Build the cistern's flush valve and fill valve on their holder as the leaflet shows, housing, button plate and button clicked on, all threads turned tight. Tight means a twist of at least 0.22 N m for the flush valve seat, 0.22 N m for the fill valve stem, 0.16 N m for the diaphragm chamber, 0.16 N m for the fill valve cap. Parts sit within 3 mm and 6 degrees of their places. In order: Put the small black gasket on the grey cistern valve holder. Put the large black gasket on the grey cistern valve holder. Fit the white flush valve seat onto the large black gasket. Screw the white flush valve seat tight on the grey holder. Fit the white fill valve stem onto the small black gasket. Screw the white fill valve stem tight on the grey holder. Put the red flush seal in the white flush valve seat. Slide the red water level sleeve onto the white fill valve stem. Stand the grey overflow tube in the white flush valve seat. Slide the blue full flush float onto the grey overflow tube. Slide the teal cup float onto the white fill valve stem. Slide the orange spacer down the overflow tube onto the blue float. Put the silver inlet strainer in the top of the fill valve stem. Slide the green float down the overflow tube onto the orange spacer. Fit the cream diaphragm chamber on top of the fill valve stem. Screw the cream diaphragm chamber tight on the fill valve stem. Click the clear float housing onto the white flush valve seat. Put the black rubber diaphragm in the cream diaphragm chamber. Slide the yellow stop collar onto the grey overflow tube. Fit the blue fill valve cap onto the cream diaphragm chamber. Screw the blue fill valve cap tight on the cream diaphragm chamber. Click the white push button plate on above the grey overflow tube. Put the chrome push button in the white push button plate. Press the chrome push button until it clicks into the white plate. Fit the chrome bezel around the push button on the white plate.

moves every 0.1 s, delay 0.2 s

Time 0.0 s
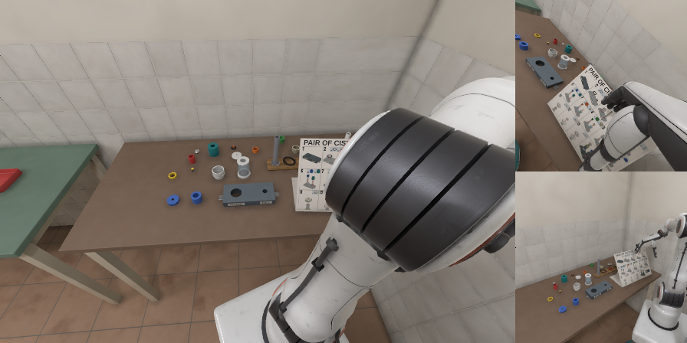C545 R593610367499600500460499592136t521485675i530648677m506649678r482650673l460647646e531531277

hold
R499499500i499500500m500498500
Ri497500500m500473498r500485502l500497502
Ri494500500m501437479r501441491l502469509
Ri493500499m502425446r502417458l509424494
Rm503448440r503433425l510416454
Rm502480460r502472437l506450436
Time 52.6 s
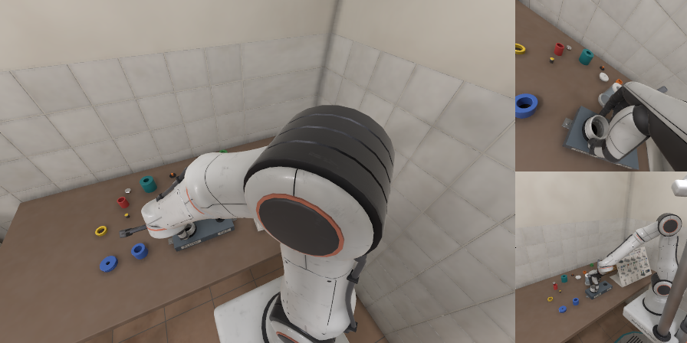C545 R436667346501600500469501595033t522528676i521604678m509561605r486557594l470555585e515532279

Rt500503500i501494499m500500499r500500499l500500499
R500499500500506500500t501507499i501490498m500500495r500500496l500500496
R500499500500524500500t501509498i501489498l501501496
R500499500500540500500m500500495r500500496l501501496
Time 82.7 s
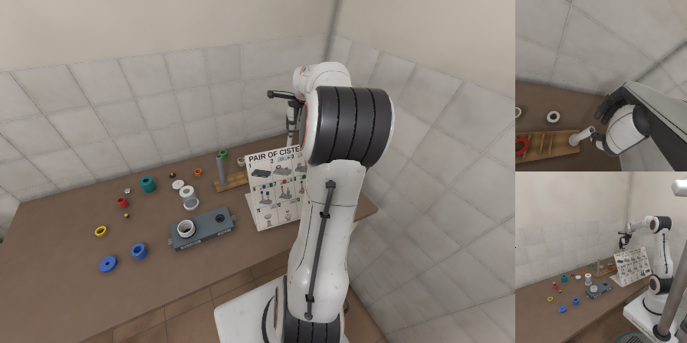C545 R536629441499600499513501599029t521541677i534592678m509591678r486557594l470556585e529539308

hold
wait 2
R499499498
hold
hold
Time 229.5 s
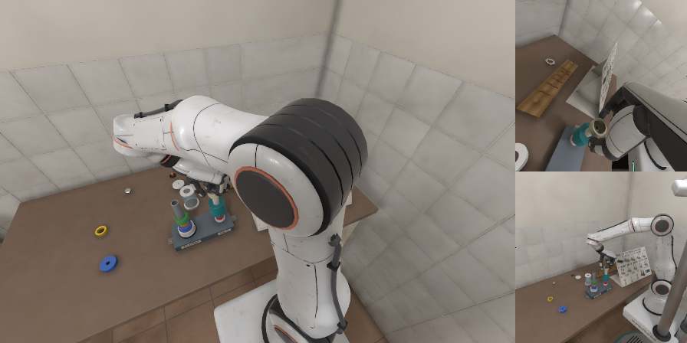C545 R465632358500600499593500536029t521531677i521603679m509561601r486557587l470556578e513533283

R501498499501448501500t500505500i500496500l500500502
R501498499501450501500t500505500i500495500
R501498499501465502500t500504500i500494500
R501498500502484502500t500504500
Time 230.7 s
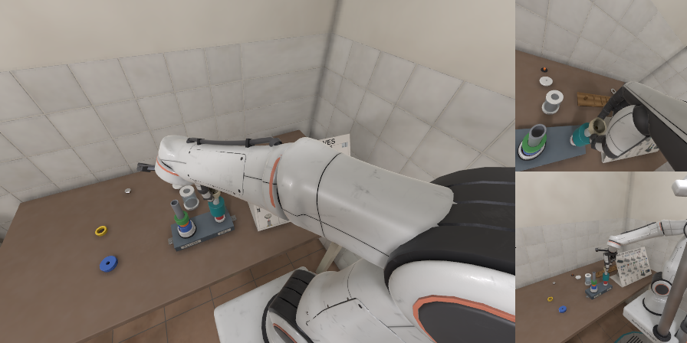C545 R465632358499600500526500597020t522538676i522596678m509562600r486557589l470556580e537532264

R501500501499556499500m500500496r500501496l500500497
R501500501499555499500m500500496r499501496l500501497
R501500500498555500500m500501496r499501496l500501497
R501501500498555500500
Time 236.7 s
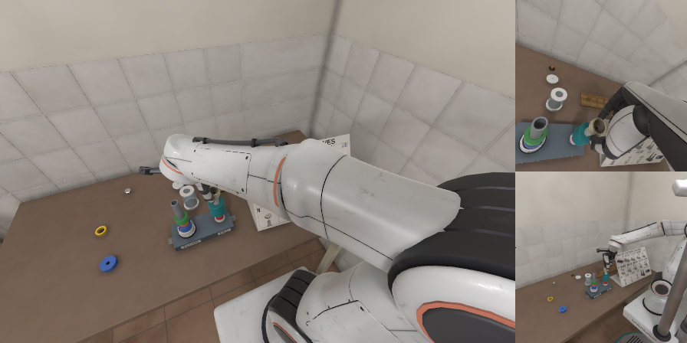C545 R465632358501600499505501600023t521536677i521597679m509562605r486557594l470556585e539533260

R501499500501504500500t500506498i501490498m500500496r500500497l500500497
R501499500500520500500t501509498i502487498r500500496l501500496
R500500500500538500500m500500495r500500496l501501496
R500500500500549500500i501489497m500500495r500500496l501501496
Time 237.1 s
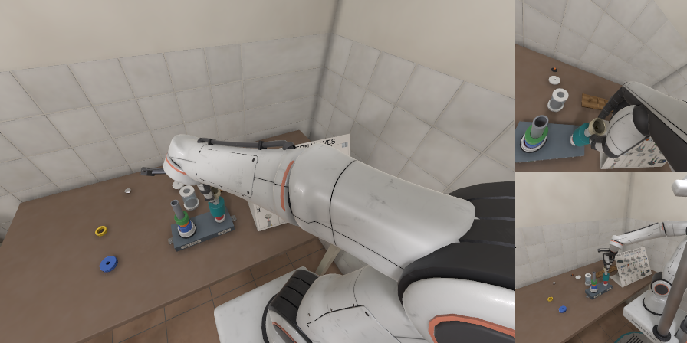C545 R465632358500600500506500600021t521537677i521596678m509562604r486557593l470556584e540533260

R500500500500553500500r500500496l501501497
R500500500499555499500m500500496r500501496l500501497
R500500500499556499500m500500496r500501496l500501497
R500501500499557499500
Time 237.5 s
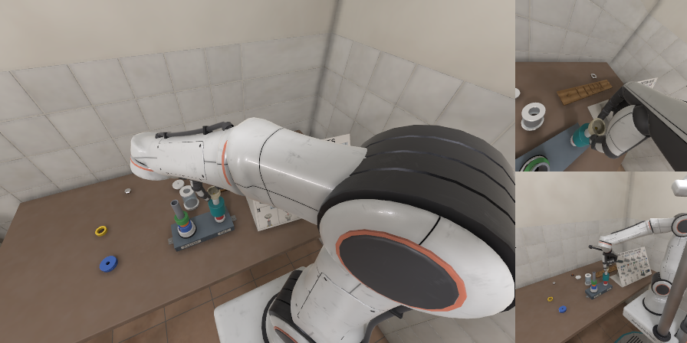C545 R465632358498600501567501574021t521536677i522595678m509562598r486557587l470557578e525531273

R500500500498556499500t502510498i501490498m500500496r499501496l500501497
R500500500498555500500
R501501500499556500500m500501496r499501497l500501498
R501501500499555501500
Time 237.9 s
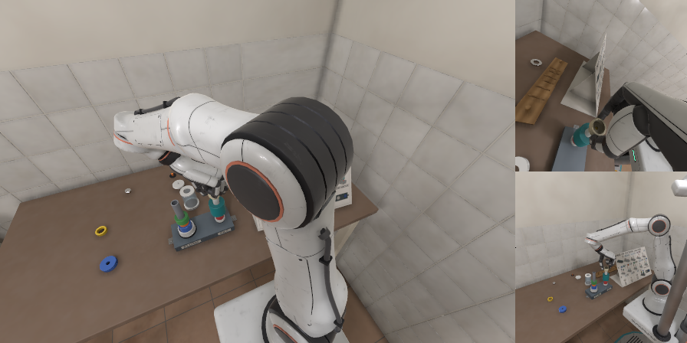C545 R465632358500600501600500500021t521537677i522595678m509562593r486558583l470558575e507535289

R501501500499555501500t502508498i501491498r500501499
R501500500499542501500t500504499i500496499m500500501
R502500500499526501500t499500500i500501500m500499502r500500501l500500501
R502500500499496501500t500499500
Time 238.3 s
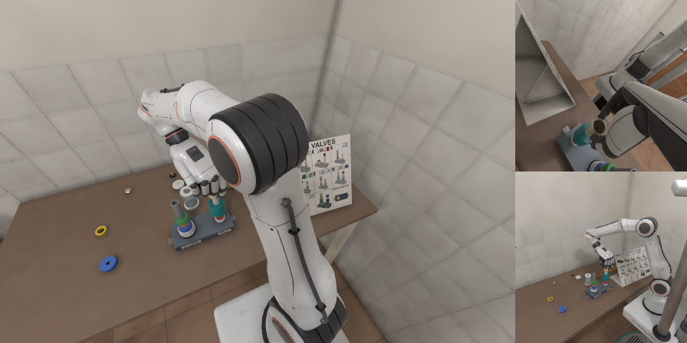C545 R465632358501600501568501426021t521537677i522595678m509563589r486559580l469559573e501540302

R501500500499464501500t501498500i500502500
R500499499500446501500t501498500i500502500
R501498498500442500500t500496500i500504500
R501498499500441499500t500496500i500504500m500499506r500500504l501497504
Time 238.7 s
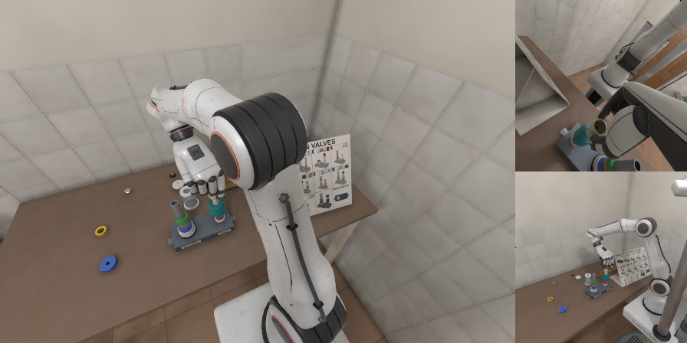C545 R465632358500600500570500429023t521535676i521597678m509562591r486559581l469559574e501540302

R501499500500441499500m500500509r500499506l500499505
R501498500501441500500m500500509r500499504l501498507
R501498499501442500500m500500507r500497505l501499506
R501498499501443500500m500500503r500498505l501498504
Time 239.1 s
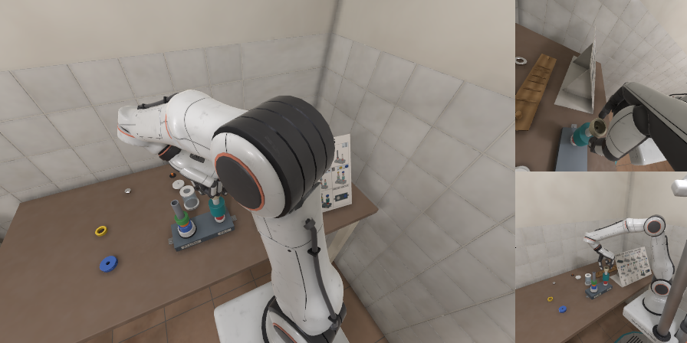C545 R465633358500600499600500507029t521531676i521602678m509561597r486558585l469557577e507535288

R501498499501443500500t501501500i500499500m500500504r500500506l501499503
R501498499500446501500t501505500i500494500
R501498499500450501500
R501498499501457501500t500504500i500494500
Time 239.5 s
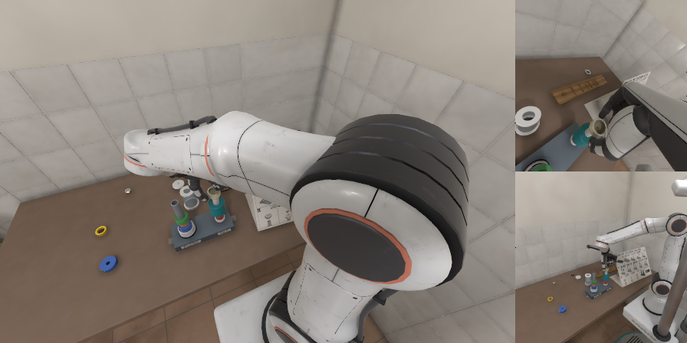C545 R465632358501600499559501580030t521531676i521602678m509561604r486556592l469555584e526531272

R501498499502476502500t500503500i500494499
Rt500503500i500498499
Rt500504500
Rt500501500i500496500m499501499
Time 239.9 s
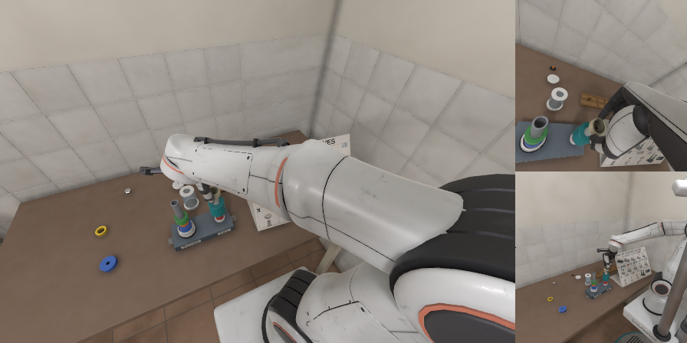C545 R465632358501600499505501600022t522536676i521597679m509561606r486557594l470555585e539533260

Rt500506498i501490498m500500497r500501498l500501498
R501499500500503500500t501514497i502482496m500499495r500500496l501500496
R501499500500508500500t502523494i503475493m500500495r500500496l501501496
R500499500500513500500t502523494i503475493m500500495r500500496l501501496
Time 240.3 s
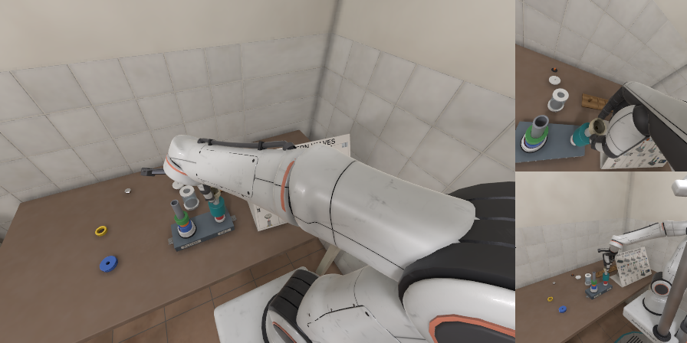C545 R465632358500600500505500600020t521537676i521596678m509562604r486557593l470556584e540533259

R500500500500517500500t503524493i504474492m500500495r500500496l501501496
R501500500500519500500t502524493m500500496r500501496
R501499500500519499500m500500496r500501496l500501497
R500499500500519499500m500500496r500501496l500501497
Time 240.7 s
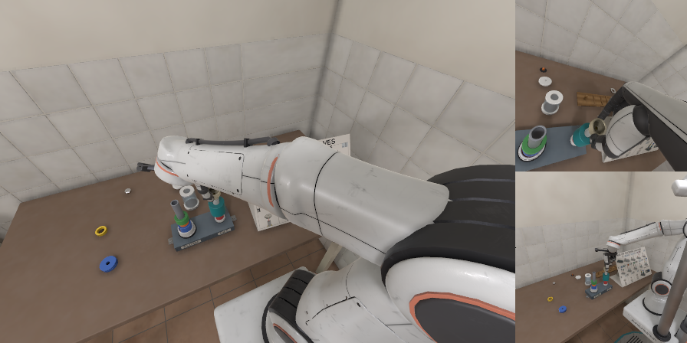C545 R465632358499600500523500597018t521538676i521594678m509562598r486557587l470557578e537532263

R500500500499519500500m500500496r499501496l500501497
R501500500499519500500
R501499500499519499500t503524493m500501497r499502498l500501498
R501499500500519499500
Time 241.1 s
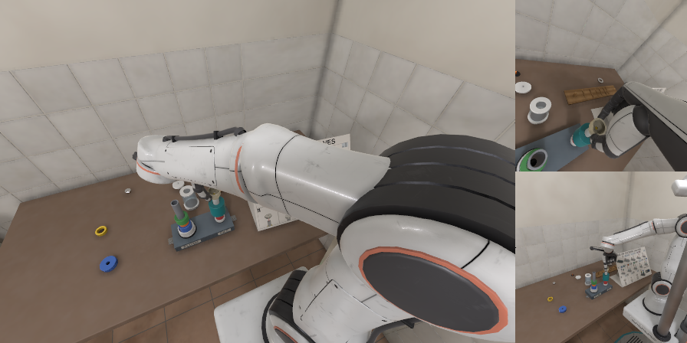C545 R465632358499600500550500587018t521538676i522594678m509562592r486558582l470558574e530531269

R501500500500519500500t503524493m500502498r500502499l500501499
R501500500499518500500
R501500500499519500500
R501500500500519500500
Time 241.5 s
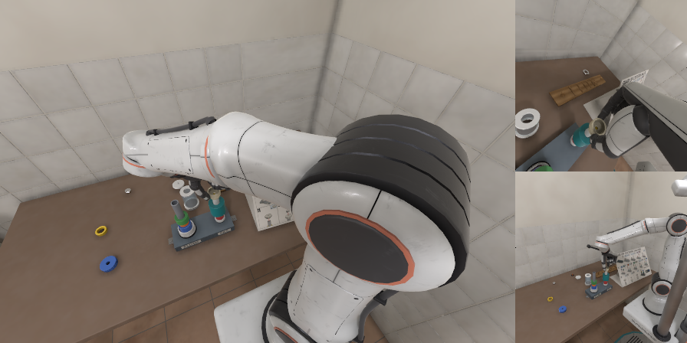C545 R465632358499600501572500569019t521538676i522594678m509563589r486560580l469559573e523531275

R501499500500519500500
R501499499499519500500t507524493r499501499
R501500499499519500500
R501500499499519500500
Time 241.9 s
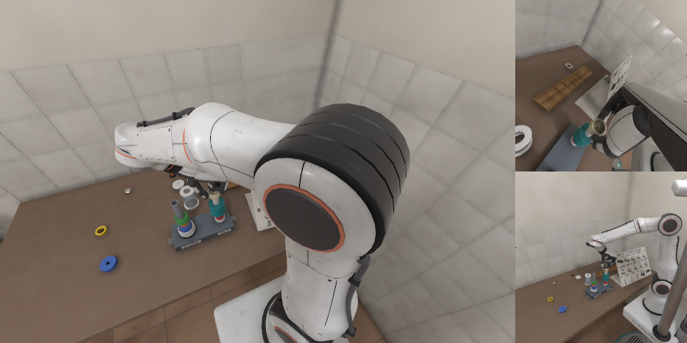C545 R465632358499600501589500546019t518538676i522594678m509564589r486560580l469560573e516532280

R501500499499518500500
R501500499500514500500
R501499499500509500500
R501499499500500500500t511525494i502476493
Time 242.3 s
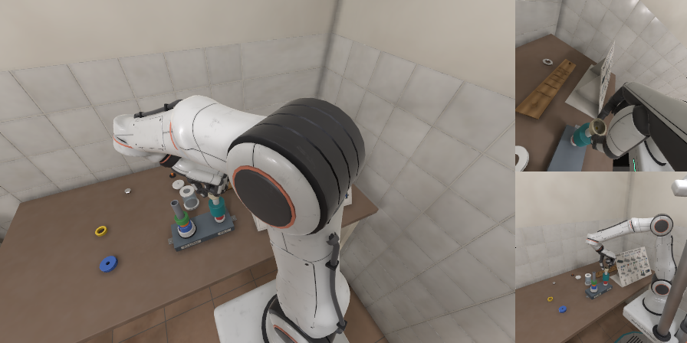C545 R465632358499600500598500520019t518538676i523594678m509564589r485561580l469560572e509534285

hold
hold
hold
Rt512525493
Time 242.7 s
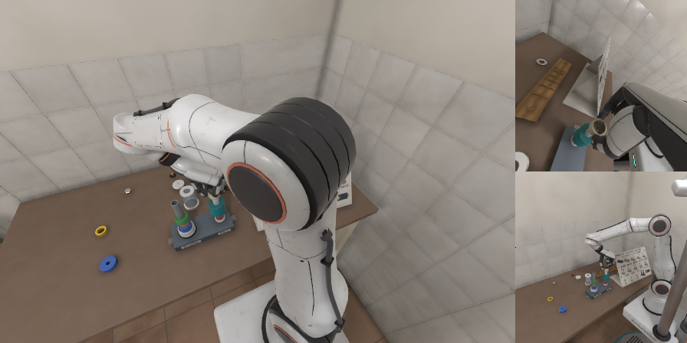C545 R465632358500600501599500516020t518538676i523594678m509564589r485561580l469560572e509534286

Rt512524494i502477493
Rt505512498i500489498
R501499499500500500500t499500500i500500501
Rt500499500i500501500
R501500499t500499500i500501500
Rt500498500i500502499
Rt500497500i500503500
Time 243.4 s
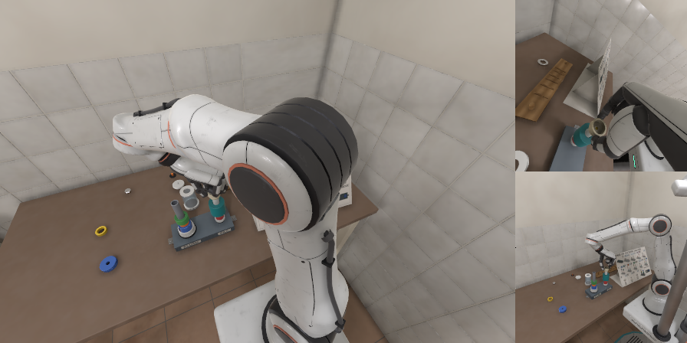C545 R465632358500600501598500517023t517536676i523596679m509564589r485561580l469560572e509534286

Rt502493500i499507499m500498507r501497504l500500503
Rt503494500m500497510r501497509l501497507
Rt503497500i499503500m500498511r500500507l502495506
R501498500t502499500m499500509r500499504l501498506
R501485500500499500500r500500503l500501504
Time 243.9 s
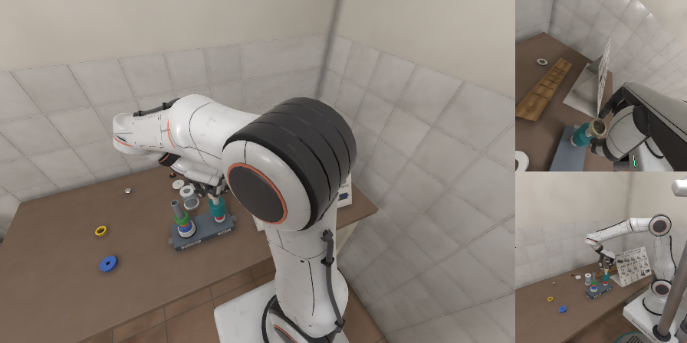C545 R465632358500600501599500517031t519530676i522603678m509561595r486558584l469558576e509534286

R500471501501495501500t501498500i500502500r500500503l500501504
R494469505502482501500t501493500i500507500m500501502r500500503
R487475509503468501500t501492500i500508499r500500503
R480482512504460502500t500494500r500499502l501499501
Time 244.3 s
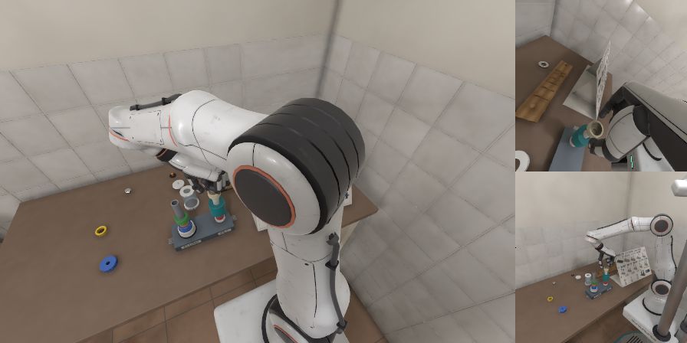C545 R465626358499600501598501520033t521529676i522604678m508561604r486558590l469557583e511533284

R479487514505459503500i500502500r500499502
R478492515505459504500
R478495515504459505500
R479499515503461506500
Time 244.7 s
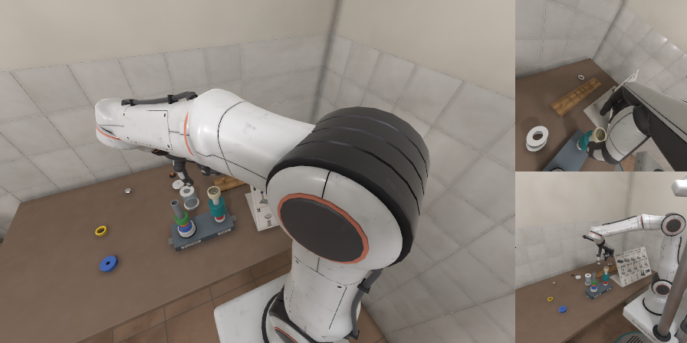C545 R457618364495600504574500567045t521521676i522612678m509562605r486557593l470556585e520531277

R480502515502463506500
R481506514502465506500
R483508514502468507500
R486509512501473506500
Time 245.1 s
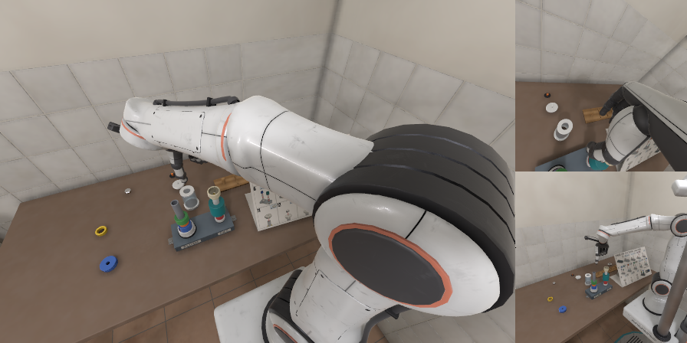C545 R446618370488599501524502597045t521521676i522612678m509562605r486557594l470555585e528531271

R488509511501478505500
R490510509501481505500
R492510508500484504500
R494511507500486504500
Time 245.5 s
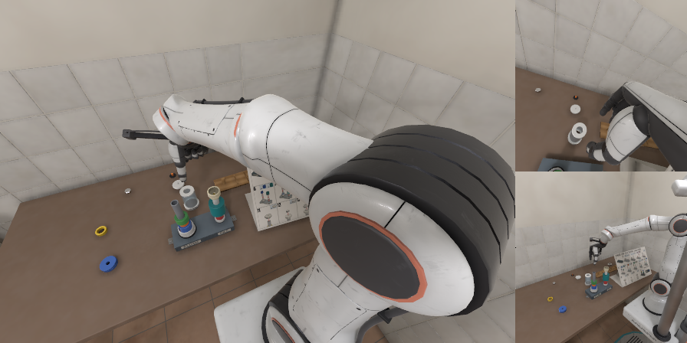C545 R439622375482598495482502598045t521521676i522612678m509562605r486557594l470555585e526531272

R494513507500486503500
R495515507500487503500
R494517506499488503500
R495521505499488503500
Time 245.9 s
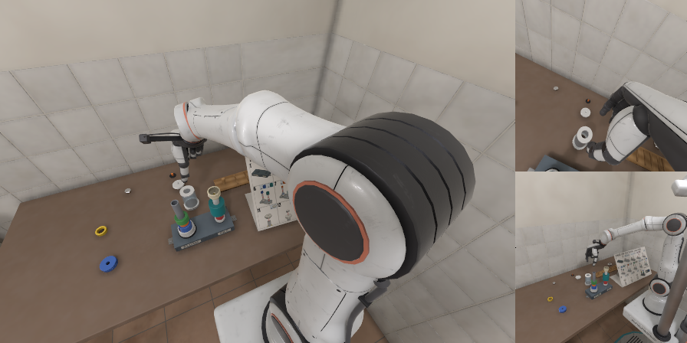C545 R435627378481598490459501591045t521521676i522612678m509562605r486557594l470555585e522531277

R495524505499488503500
R496530505499488502500
R497535504499489502500
R498535501499493502500
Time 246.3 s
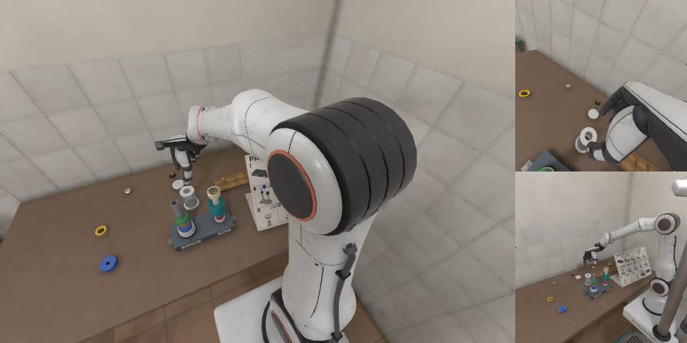C545 R432635380480597485442501581045t521521676i522612678m509562605r486557594l470555585e518532285

R500529500500496502500
R502517499
R502506499
hold
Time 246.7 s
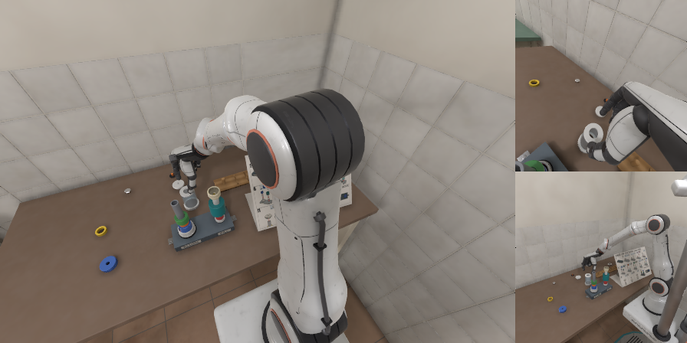C545 R431649381481596482432501573045t521521676i522612678m509562605r486557594l470555585e513535295

hold
R500508499
R500517498
R500519498
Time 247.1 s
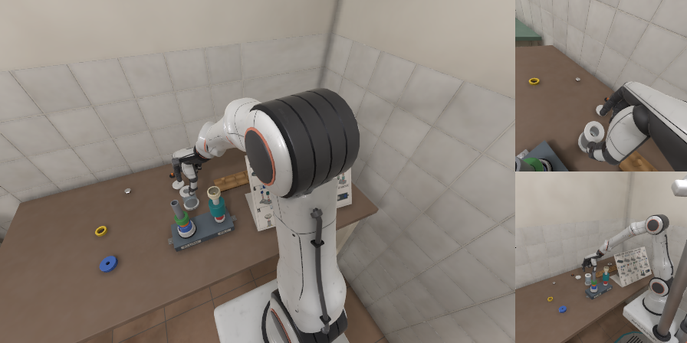C545 R431651381480596482432500573045t521521676i522612678m509562605r486557594l470555585e512535296

R501515499t500504500i500497500
R501511499t500506500i500495500
R501508499t500506500
R501503500t500504500i499495500
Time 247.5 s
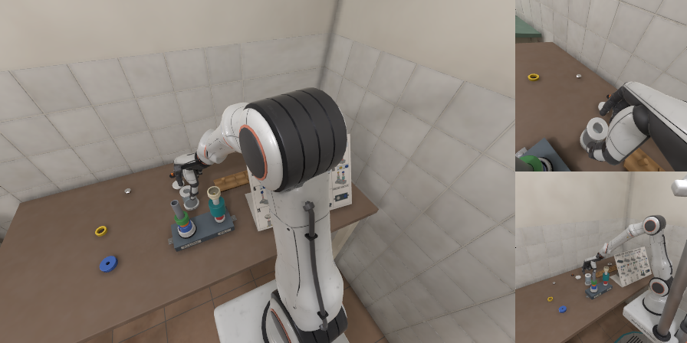C545 R430658380480596482432500573044t521522676i522611678m509562605r486557594l470555585e510537299

Rt500504500i499495500
Rt500504500i500495500
R501499499t500504500i500494500
Rt500499500i500494500
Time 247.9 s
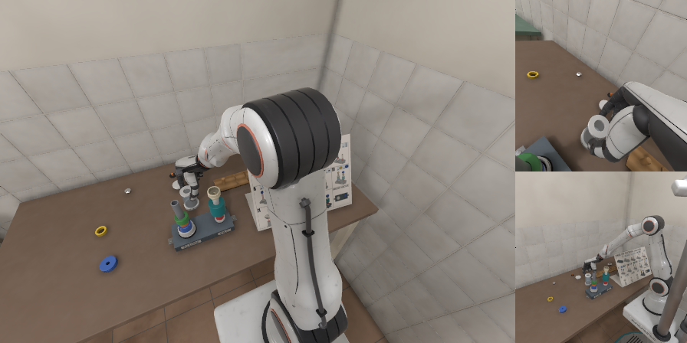C545 R431660380480596482432500573034t521528676i521605678m509562605r486557594l470555585e510537300

Rt501508499i501492499m500500499r500500499l500500499
R501497499t501518497i502483496m500500495r500500496l500500496
R501484499t502527494i503477494r500500496l501500496
R501468499m500500495r500500496l501501496
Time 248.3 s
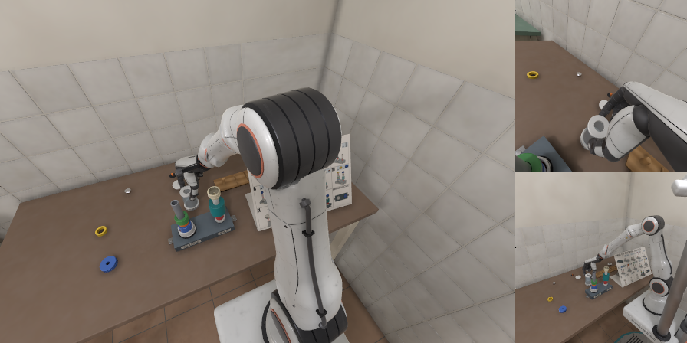C545 R431660380480596482432500573032t521529677i521602678m509562605r486557594l470555584e510537300

R501452495500499500500t502527494i503476494m500500496r500500496l501501496
R502444490500498500500m500500496r500500496
R503441484500497500500m500500496r500501496l500501497
R504441480499497500500m500500496r499501496l500501497
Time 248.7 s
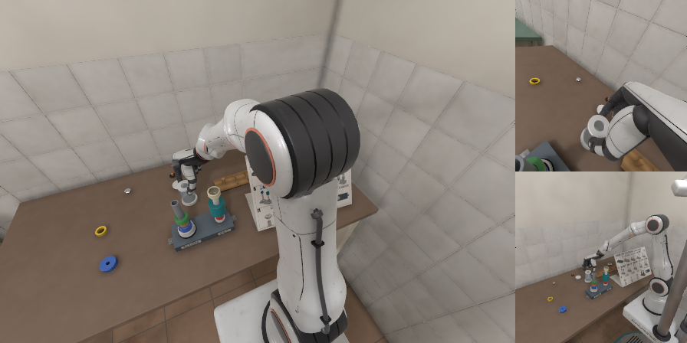C545 R431648379480596482432500573029t521531676i522601678m509562598r486557588l470556579e513535294

R505443475499496499500m500500496r499501496l500501497
R505443471499496499500m500500496l500501497
R505446467499495499500m500501497r500502498
R506449465499494500500
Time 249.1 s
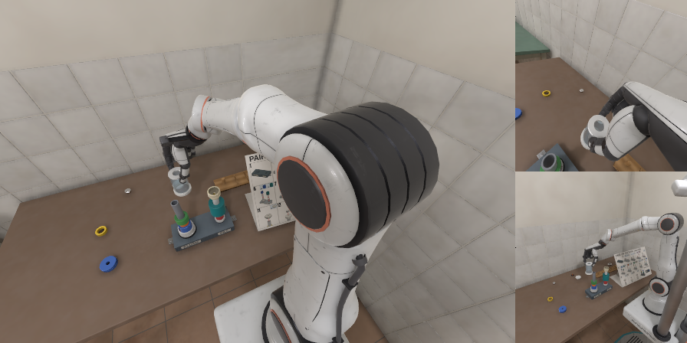C545 R432624371481596482429499570029t521531677i522601678m509562593r486557583l469558575e522531279

R507456459499494500500m500502498r500502498l500501499
R507468456498493499500
R505503465498494499500r499502499
R503537479498496499500
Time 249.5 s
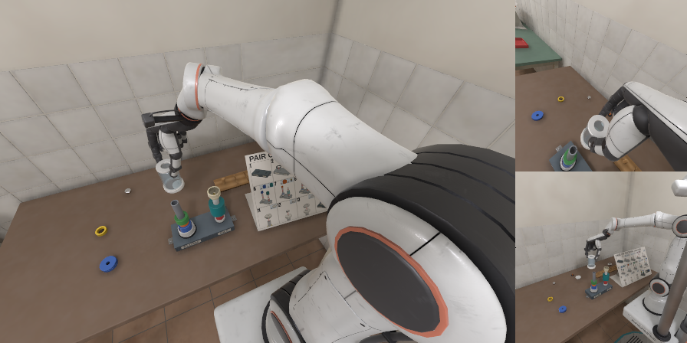C545 R435603356482596481424498565030t521531677i522601678m509564590r486559580l469559573e531532265

R502553491
R501548498499499500500
R501538500
R502529499
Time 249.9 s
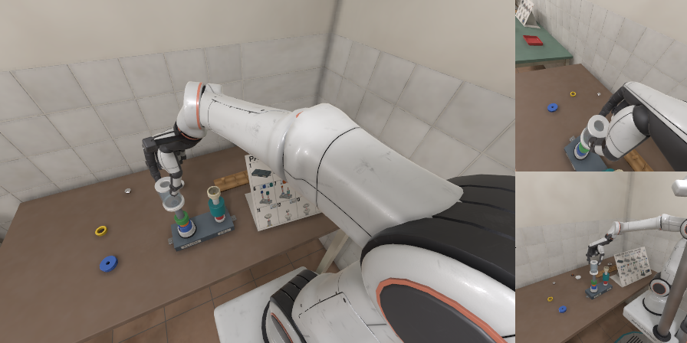C545 R436613346484596479421501561030t521531677i522601678m509564589r485561580l469559572e534532261

R502515500
R501504500
R501499500
hold
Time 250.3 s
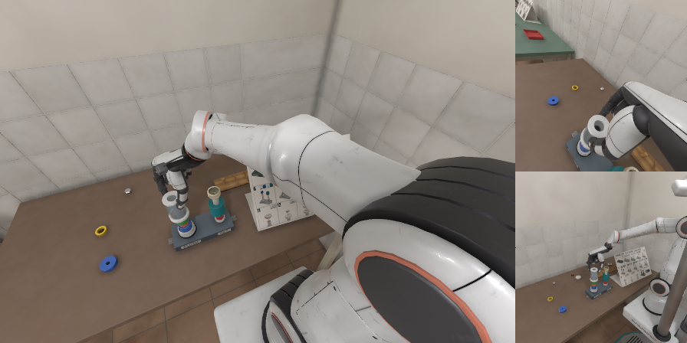C545 R436626345484596478420501561030t521531677i522601678m509564589r485561580l469559572e532532264

R501500500
R501502500
R501504500
R501505500
